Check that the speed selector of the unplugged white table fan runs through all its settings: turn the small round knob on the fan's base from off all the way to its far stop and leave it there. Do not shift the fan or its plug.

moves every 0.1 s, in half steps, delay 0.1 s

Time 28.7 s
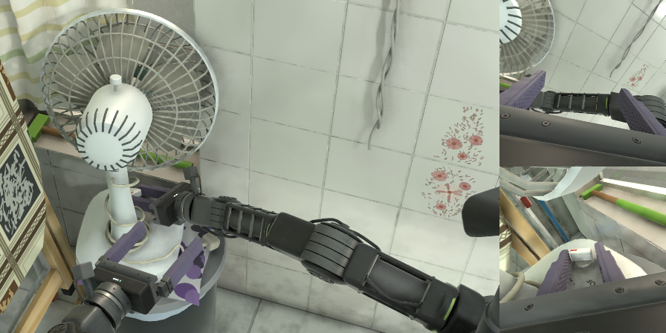C548 R436865557420536548557519580038e538798468 L467785467550507586584475453110e493743363

R500496497500462510500
R501500496501462508486
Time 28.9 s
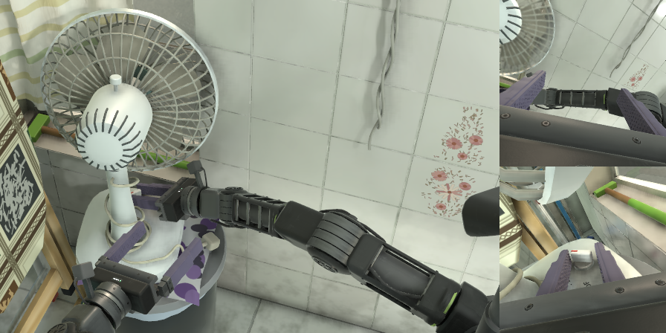C548 R435865556413534536544520587038e541799474 L467785467550507586584475453110e493743363

R502498497501468506500
R504498495501474506500
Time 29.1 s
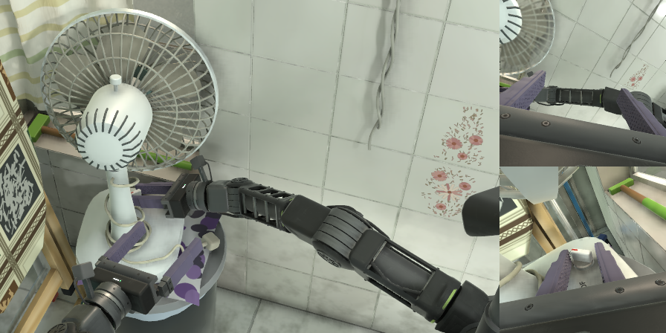C548 R435865556408531525532521592038e544803480 L467785468550507586584475453110e493743363

hold
R501498498499496502500
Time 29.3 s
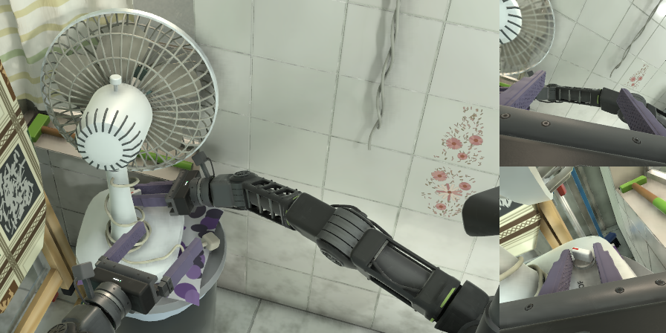C548 R435865556406529517524521595030e547808484 L467785468550507586584475453110e493743363

hold
R503498500500500500490
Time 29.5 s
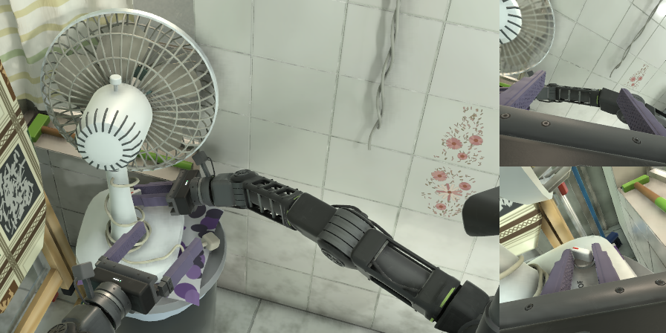C548 R435865556406530516523521595030e547809484 L467785467550507586584475453110e493743363

R503498500500500500490
R502498501500502500490
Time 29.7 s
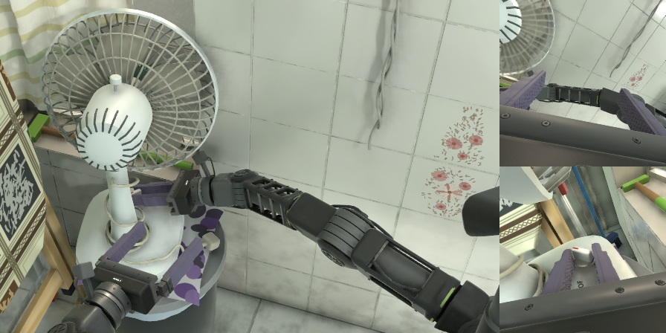C548 R435865556406530516523521595030e547809484 L467785468550507586584475453110e493743363

R500498503500514500500
R500498503499526494500
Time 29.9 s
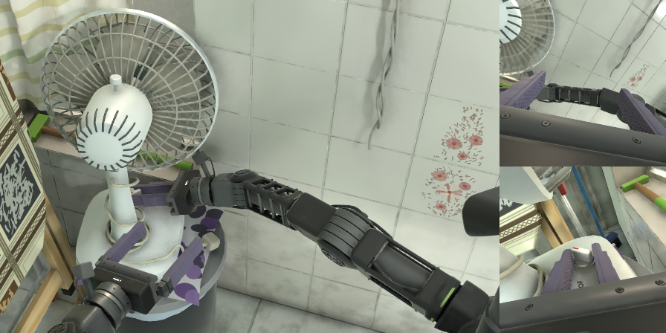C548 R435865556406530518525521595030e547809484 L467785468550507586584475453110e493743363

R502498501499534492500e471450452
R503498502499536492500
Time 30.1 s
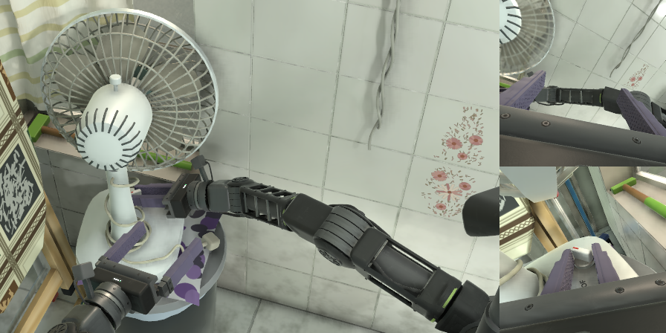C548 R435865556410532528536521591030e545803481 L467785467550507586584475453110e493743363

R503498502499538492500 L501498498
R503498502499536492500
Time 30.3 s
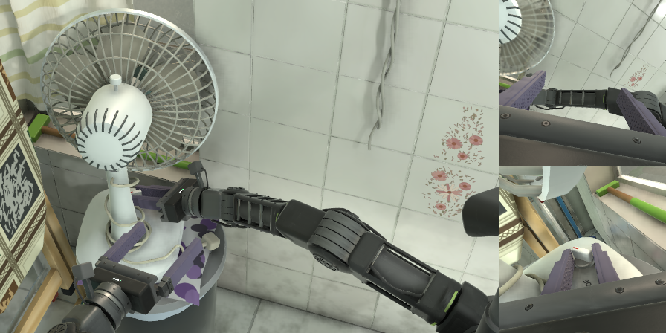C548 R436865556416534541549520585030e542799475 L467785467550507586584475453110e493743362

R503500502498528493500e473506446
R502498501498518496510
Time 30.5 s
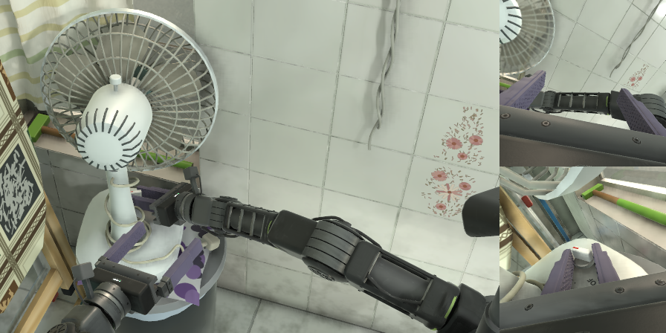C548 R436865556422537551560518578030e538797468 L467785467550507586584475453110e493743362

R502498501500512497508e486512472
L503498500
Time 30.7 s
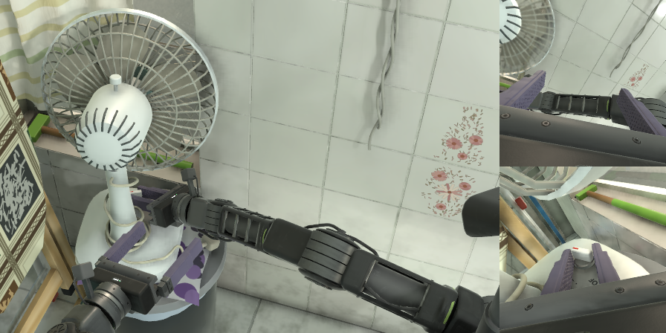C548 R436865556425538555564518575030e536798465 L467785467550507586584475453110e493743363

hold
hold
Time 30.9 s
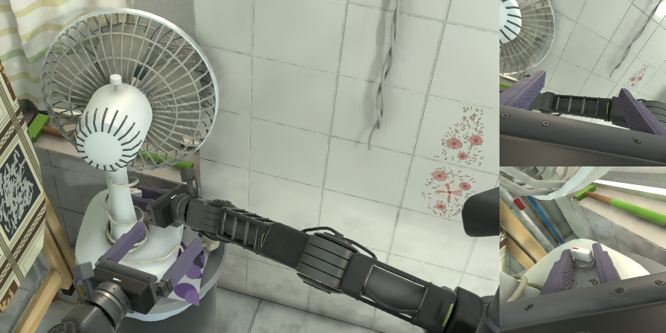C548 R436865557426538555565518574036e536799463 L467785467550507586584475453110e493743363

hold
hold
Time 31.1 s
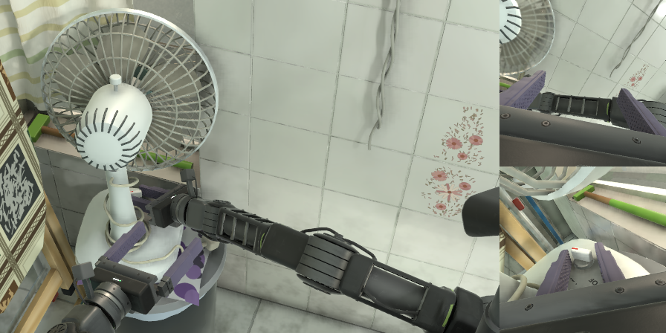C548 R436865557426538556565518574038e536799463 L467785467550507586584475453110e493743363

hold
R509494495500498500500
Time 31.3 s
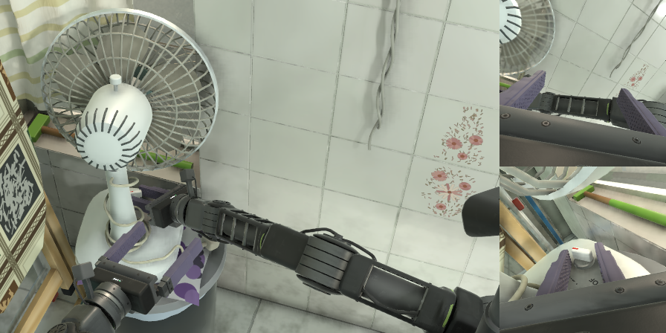C548 R436865557427538556565518574038e535799462 L467785467550507586584475453110e493743363

R516490489500496500500
R525486484500492503500
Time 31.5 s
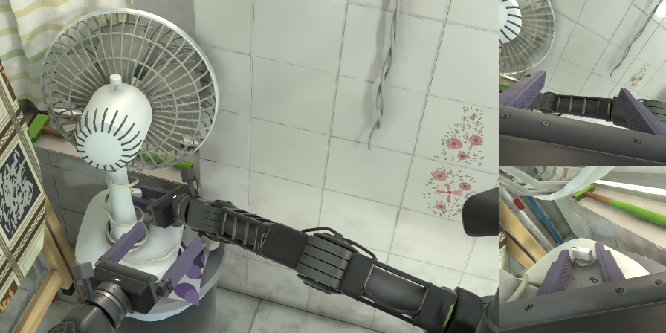C548 R437864556426538555565518574038e535798462 L467785467550507586584475453110e493743363

R534484479500490503540
R547480476500488503540
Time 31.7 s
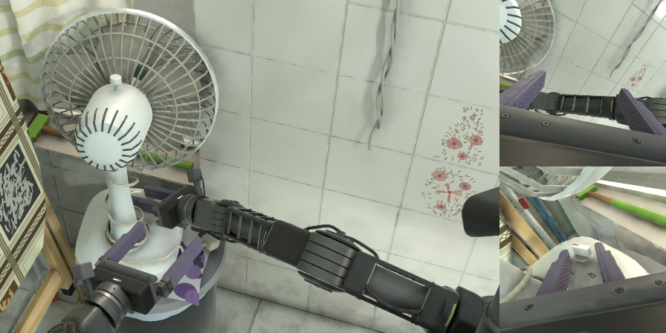C548 R440863554424537553562518576038e536795461 L467785467550507586584475453110e493743363

R558478474500486503540e512450491
R564476476500486503540e515452494
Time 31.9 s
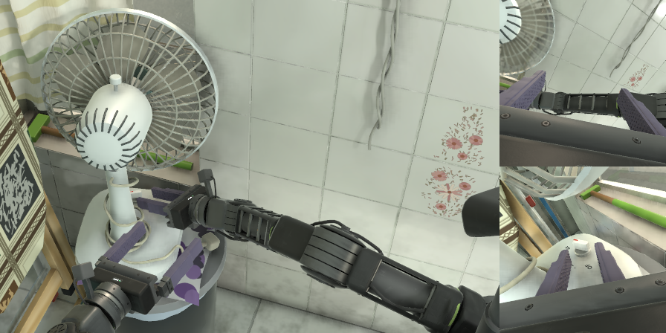C548 R446861551421537549558519579039e537789459 L467785467551507586584475452110e493743363

R563478481500488503540e517458501
R554482486499490502540e516466505
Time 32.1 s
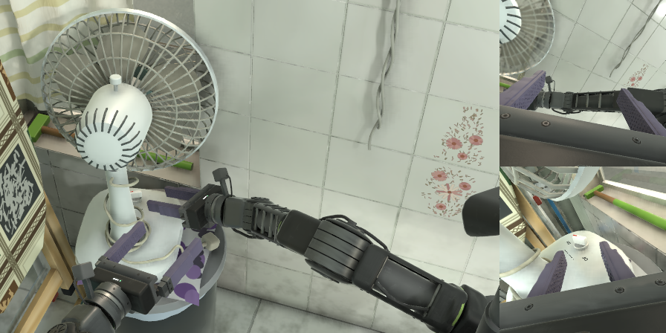C548 R453859548418536545554519582057e538783458 L467785467551507586584475452110e493743362

R543484490499492502540
R529488495499494502540
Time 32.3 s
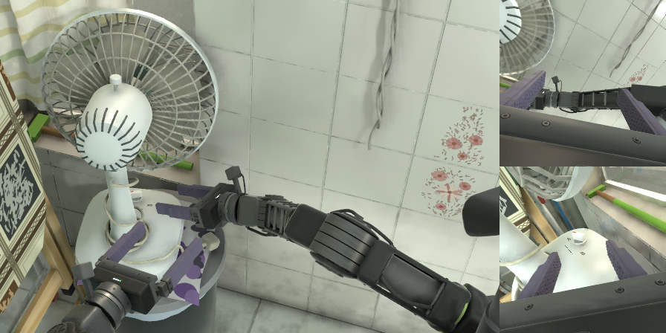C548 R458857547417535542551520584075e540779458 L467785467550507586584475452110e493743362

R518494496
R508496499
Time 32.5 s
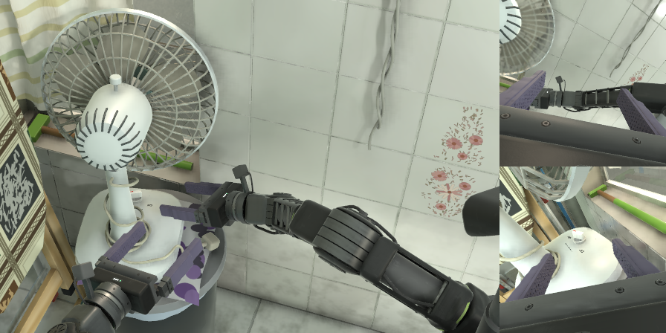C548 R461856547416535541549520585093e541777459 L467785467550507586584475453110e493743362

hold
hold
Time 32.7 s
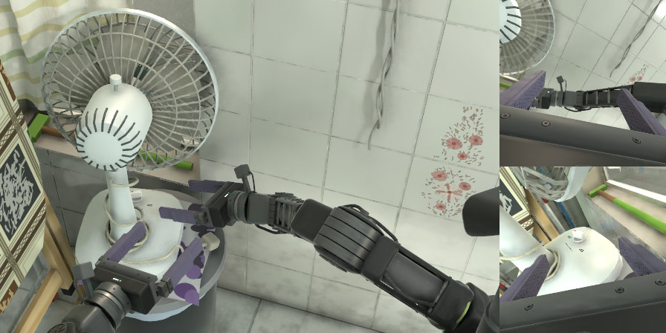C548 R461856546416535541549520585110e542776459 L467785467550507586584475453110e493743362

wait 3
R502498501
hold
R503500500
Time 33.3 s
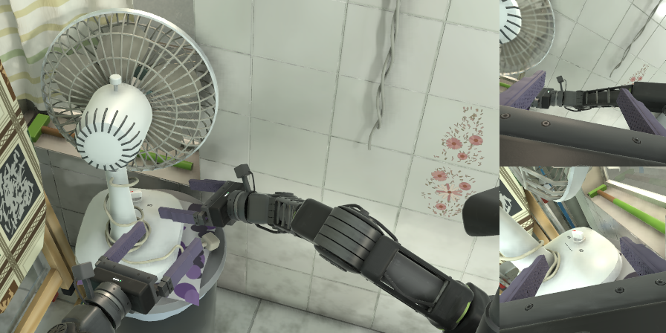C548 R461856547416535541549520585110e542776459 L467785467550507586584475453110e493743362

hold
R503498500
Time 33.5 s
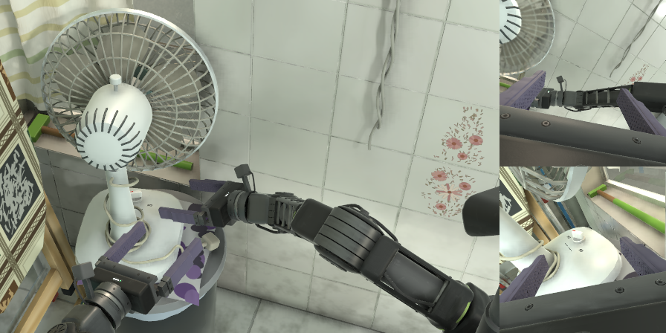C548 R461856547416535541549520585110e542777459 L467785467550507586584475453110e493743362

hold
hold
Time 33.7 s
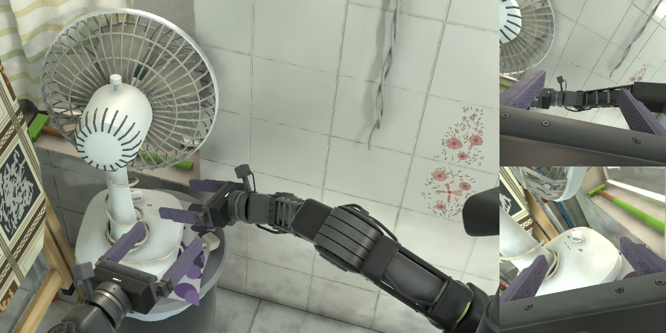C548 R461856547416535541549520585110e542777459 L467785467550507586584475453110e493743362

hold
hold
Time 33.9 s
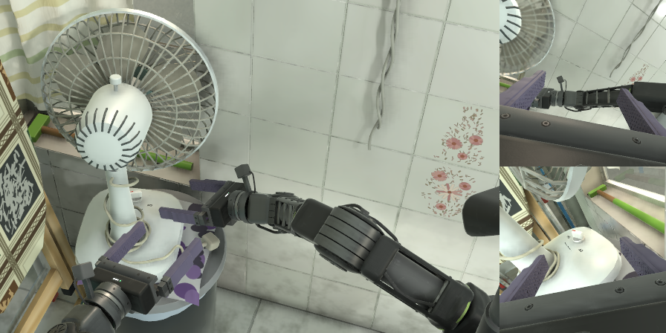C548 R461856547416535541549520585110e542776459 L467785467550507586584475453110e493743362

hold
hold
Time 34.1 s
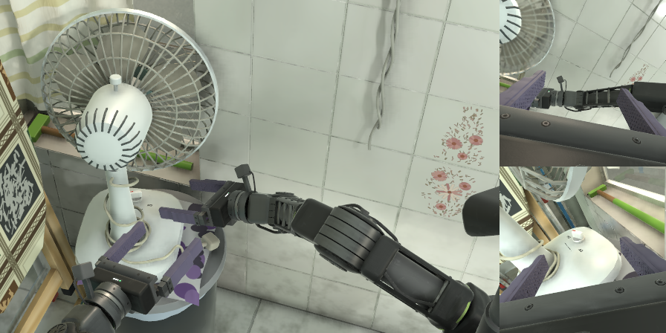C548 R461856547416535541549520585110e542776459 L467785467550507586584475453110e493743362

hold
hold
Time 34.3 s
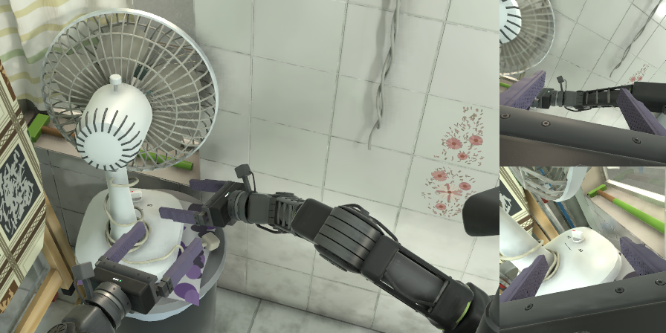C548 R461856547416535541549520585110e542776459 L467785467550507586584475453110e493743362

done
